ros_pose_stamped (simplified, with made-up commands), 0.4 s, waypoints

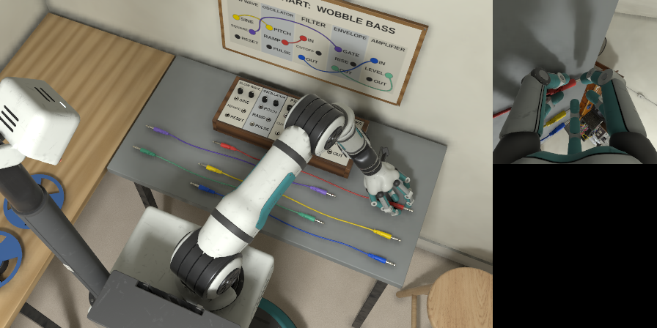R 553 -338 829, -11 -68 -72, -67 -48 56, 41, tips 0 -28 146, 27 -9 147, 17 23 146, -17 23 147, -27 -9 146. Base. Camera -238 -257 2347, 43 22 -88, 41 -91 -3
pose: {position: {x: 0.5527, y: -0.3381, z: 0.8289}, orientation: {x: 0.857, y: -0.357, z: 0.086, w: 0.362}}
gripper: {position: 0.0408}
thumb: {thumb_x: 0.0000, thumb_y: -0.0280, thumb_z: 0.1464}
index: {index_x: 0.0269, index_y: -0.0087, index_z: 0.1469}
middle: {middle_x: 0.0169, middle_y: 0.0229, middle_z: 0.1464}
ring: {ring_x: -0.0170, ring_y: 0.0231, ring_z: 0.1469}
little: {little_x: -0.0274, little_y: -0.0087, little_z: 0.1464}
base: {forward: 0.0000, left: 0.0000, turn_left: 0.000}

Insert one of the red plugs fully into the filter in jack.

pose: {position: {x: 0.5514, y: -0.3383, z: 0.8226}, orientation: {x: 0.858, y: -0.353, z: 0.087, w: 0.362}}
gripper: {position: 0.0295}
thumb: {thumb_x: 0.0000, thumb_y: -0.0213, thumb_z: 0.1463}
index: {index_x: 0.0193, index_y: -0.0061, index_z: 0.1464}
middle: {middle_x: 0.0128, middle_y: 0.0174, middle_z: 0.1464}
ring: {ring_x: -0.0120, ring_y: 0.0170, ring_z: 0.1464}
little: {little_x: -0.0221, little_y: -0.0071, little_z: 0.1462}
base: {forward: -0.0001, left: 0.0001, turn_left: 0.000}
